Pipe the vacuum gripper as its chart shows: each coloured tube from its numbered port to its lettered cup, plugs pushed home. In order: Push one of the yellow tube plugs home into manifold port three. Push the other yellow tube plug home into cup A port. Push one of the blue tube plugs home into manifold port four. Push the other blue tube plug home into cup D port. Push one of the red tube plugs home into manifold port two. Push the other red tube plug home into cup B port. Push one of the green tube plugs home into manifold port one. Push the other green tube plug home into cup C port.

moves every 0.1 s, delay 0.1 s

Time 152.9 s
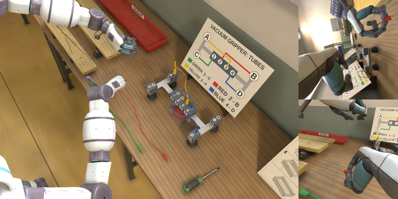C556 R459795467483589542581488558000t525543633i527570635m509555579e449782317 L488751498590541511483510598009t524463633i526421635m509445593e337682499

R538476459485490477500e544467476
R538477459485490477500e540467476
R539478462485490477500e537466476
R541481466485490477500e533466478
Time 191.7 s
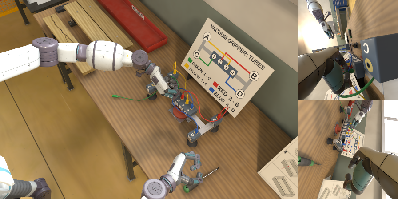C556 R555760339591541503501490600009t524537633i526580636m509554592e467703209 L542776448590543506491504600000t522456632i527429635m509447589e383733472

Li503514493m500500496
Lt504486494m500500496
Lt504486494i502515492m500500496
Lm500500496
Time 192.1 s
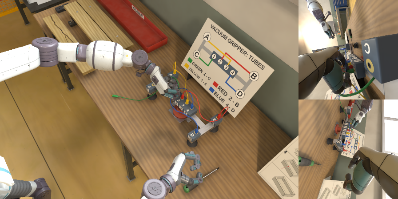C556 R555760339591541503501490600009t524537633i526580636m509554592e467703209 L542776448590543506491504599000t522455632i529429635m509447584e383733472

Lm500500497
Lt504485493i498516491m500499497
hold
L500507502
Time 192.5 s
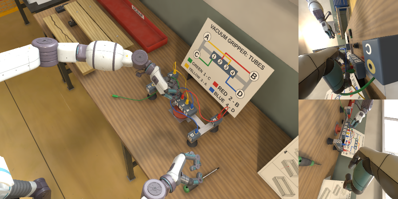C556 R554760339591541503501490600009t524537633i526580636m509554592e467703209 L542775447590543506491505599000t523455633i535429636m509446580e383733472

L501510503m500498499
L501511504
L501513504
L501513504
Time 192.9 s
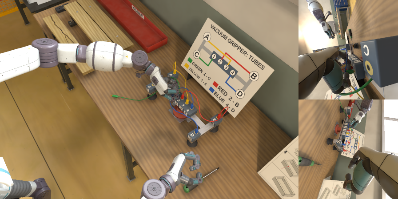C556 R554760338591541503501490600009t524537633i526580636m509554592e467703209 L542776447590543506491505599000t520454633i536429636m509444578e383734471

L501513504
hold
hold
hold
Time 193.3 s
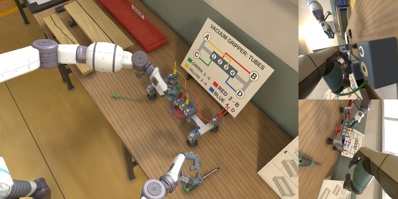C556 R554760338591541503501490600009t524537633i526580636m509554592e467703209 L541778447590544506491506599000t519454633i536430636m509444578e383735471

hold
L502506503t507485493i494514492
L503503503t506490495i493510494m500501503
L503500502t505499498i493502497m500502509
L504496501t504505501i496496499m500501508
L502495500t504506501i499494499m500502510
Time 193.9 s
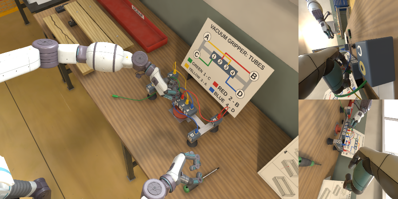C556 R554760339591541503501490600009t524537633i526580636m509554592e467703209 L542778448590544506491505599000t521455632i529429636m509445582e383735471

L501496500i498494500m500500507
Lt502504501
Lt500501500i499499500
Li500501501
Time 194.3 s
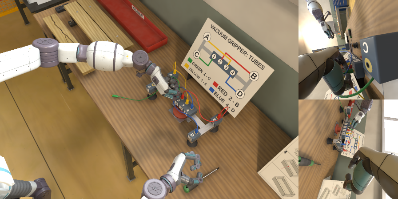C556 R555760339591541503501490600009t524537633i526580636m509554592e467703209 L542776448590543506491504600006t525461633i527422635m509446592e383734471

Lt499499500
Li500501500
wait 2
L499501500
hold
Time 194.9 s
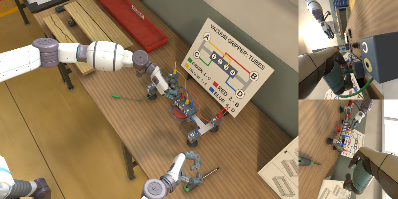C556 R555760339591541503501490600009t524537633i526580636m509554592e467703209 L542776448590543506491504600006t524461634i526423635m509446592e383734471

hold
hold
L500502499
Lt500499500i500501500
L500502500t500495500i500505500
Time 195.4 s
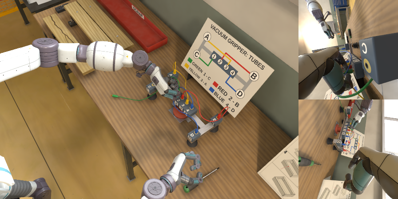C556 R555760339591541503501490600009t524537633i526580636m509554592e467703209 L542777448590543506491504600006t524461634i526423635m509446592e383734471

hold
Li501505500
Lt500500499i500501499
Lt501494497i501506497m500500498
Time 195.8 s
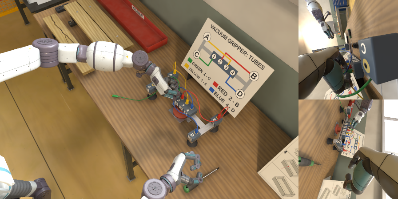C556 R555760339591541503501490600009t524537633i526580636m509554592e467703209 L542777448590543506491504600000t524457634i527427636m509446592e383734471

Lt502488494i502512494m500501496
Lt502484492i503515492
Lm500500496
Li503514493m500500496
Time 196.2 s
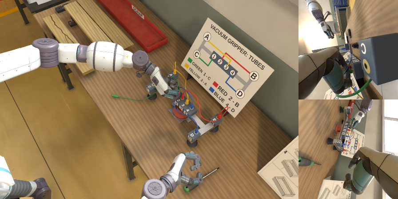C556 R555760339591541503501490600009t524537633i526580636m509554592e467703209 L542777448590543506491504600000t524456633i527429635m509447589e383734471

Lm500500496
Lt502485493m500500496
Li501515492m500500496
hold
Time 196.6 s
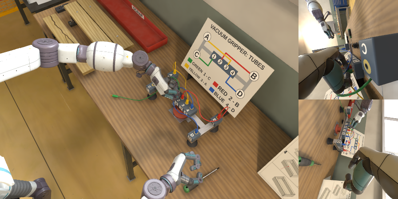C556 R555760339591541503501490600009t524537633i526580636m509554592e467703209 L542777448590543506491505599000t524456633i529429635m509446584e383734471

L499504502t502484492m500500497
L499507502
L499509502m500499498
L500512502
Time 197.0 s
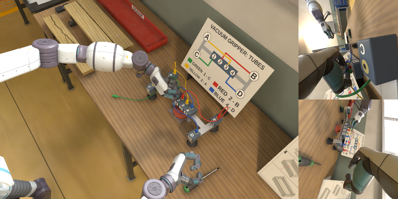C556 R554760339591541503501490600009t524537633i526580636m509554592e467703209 L542777448590543506491505599000t523455633i527429635m509446580e383734471

L500512502
L501512502m500499499
L501508502
hold
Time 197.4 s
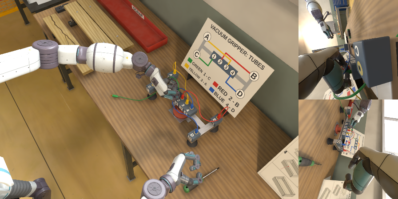C556 R554760339591541503501490600009t524537633i526580636m509554592e467703209 L542779448590543506491505599000t522455633i527429635m509445579e383736470

hold
L501508502
hold
L501506502t504490495i502510494m500500503
R500500503 L500504502t503500499i500500498m500500507
R494502512500500504500 L500502502t503507501i499493500m500503511
R485504524501501510500 L499499501t502509501i499492500m500502510
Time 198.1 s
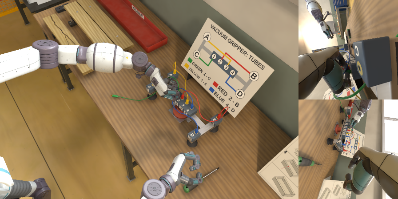C556 R554760339591541503501490600009t524537633i526580636m509554592e467703209 L541779448590544506491505599000t522455632i527428635m509445582e383736471

R475506537502502516500 L496493500t501509502i499492501m500500507
R468508546502502519500 L490491499t500504500i499497500
R465509549502502521500 L484492498t500501500
R466510549503502522500e524512536 L479492499t500499500i500501500
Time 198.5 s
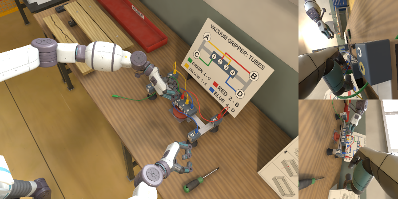C556 R544764353581558502505488599009t524537633i526580636m509554592e473707217 L539778448590543506491504599011t524464634i526419635m509446592e380734473

R466510549503502522500e523511538 L469491504500497500500t500499500i500501500
R466511549503502522500e522513541 L459492509499493500500
R466510550503502521500e520514542 L451490515499490499500
R466511549502502521500 L445494517499489499500
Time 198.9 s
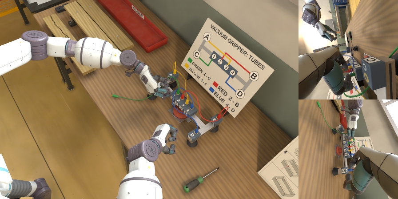C556 R529769374559581504512487598009t524537633i526580636m509554592e483713233 L527773450589543512485504599010t524463633i526420635m509446593e367730482

R467510549502502521500 L445491518499488499500
R468511548503502521500 L445494517499488500500
R469512546503501521500e510514541 L448494516499489500500
R470511544503501520500e508513540 L450494516499489500500
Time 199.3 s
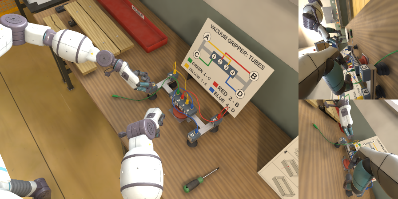C556 R513774396531595505519488597009t524537633i526580636m509554592e490720252 L503770458586542527467506594010t524463633i526421635m509446593e344715494

R470511546503502520500e506515541 L449493517500489500500e464453511
R468514547503502521500e503518543 L446494518500488500500e460463507
R467513549503502521500e501520543 L445495519499488500500e457471504
R467512549503502521500e498520543 L446492520499488500500
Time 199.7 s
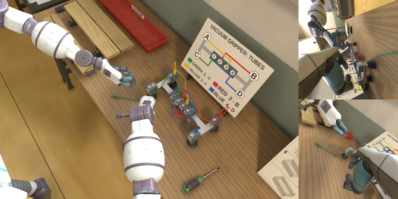C556 R499779416501600509524491597009t524537633i526580636m509554592e493726271 L480767466581542542451507587010t524463633i526421635m509446593e328695499

R467514548503502521500e495522542 L446494519500488500500
R468513548504502520500e492523542 L447492519500487499500
R467514548504502521500e489525542 L447493518500487500500
R467515548503502521500e486526542 L447493519500487500500e442504488
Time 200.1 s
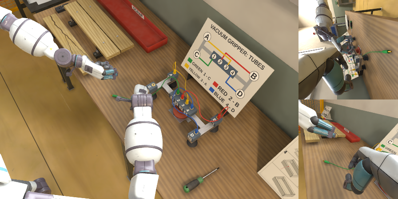C556 R483784437471595513529496596009t524537633i526580636m509554592e491735290 L456764475572541555436509577010t524463633i526421635m509446593e307688499

R469518544503502519500e483527538 L455493516500489499500e448507487
R470525536503502517500e481528531 L465496513500492500500
R476531524503502513500 L481497508500496500500
R483534512502502508500 L494499503500498500500
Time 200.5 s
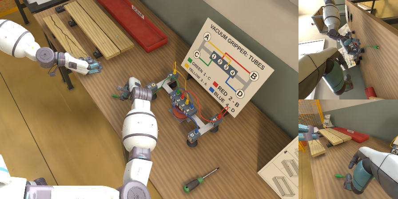C556 R469791456445582518532501595009t524538633i526580636m509554592e484746307 L436761482563541566425510566010t524463633i526421635m509446593e286689494

R489531504501501504500 L501500500
R492523501501501503500
R494513500
R497506500
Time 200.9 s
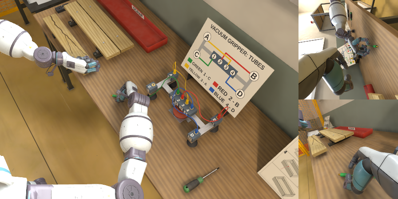C556 R463803460438576520533502594009t524538633i526580636m509554592e478755310 L435761482562541567424510564010t524463633i526421635m509446593e284689493

hold
hold
hold
hold
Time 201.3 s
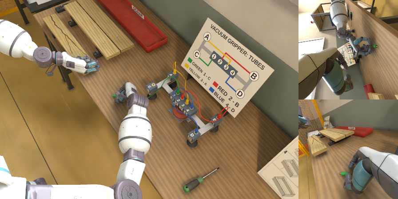C556 R462804460438576520533502594009t524538633i526580636m509554592e478756310 L434761483562541567424510564010t524463633i526421635m509446593e284689493

hold
R500500499 L500499500
hold
hold
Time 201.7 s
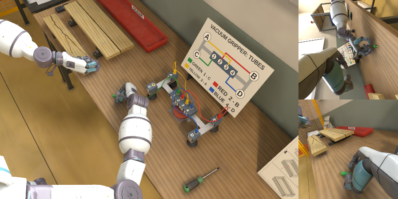C556 R462804460438576520533502594009t524538633i526580636m509554592e478756310 L435761483562541567424510564010t524463633i526421635m509446593e284689493

hold
R496501502500499500500
R492502504
R491504504500499500500
R493506503500499500500
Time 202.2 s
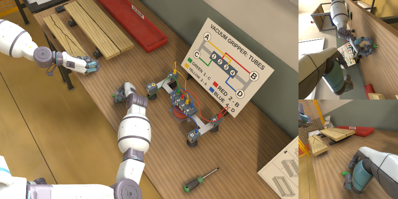C556 R460805461438576520532502595009t524538633i526580636m509554592e477756311 L435761483562541567424510564010t524463633i526421635m509446593e284689493

R495508502
R497508501
R499508500
R499508500
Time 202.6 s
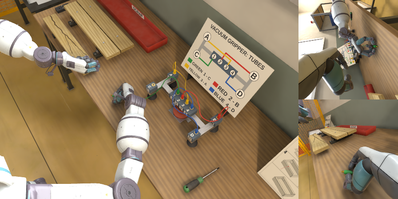C556 R458808462438576519532502595009t524538633i526580636m509554592e476758312 L435761483562541567424510564010t524463633i526421635m509446593e284689493

R499508500
Ri500499500
Rt499503500i500496500
hold
